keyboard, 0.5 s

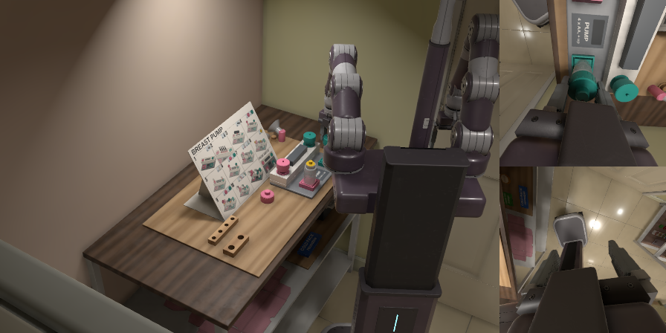R 695 1111 1684, 0 100 0, 100 0 -5, 94. L 323 1254 1939, 0 100 -1, -78 1 62, 50. Base. Camera 2250, 0 58 81, 100 0 0

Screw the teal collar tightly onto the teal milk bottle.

L> f6 x10
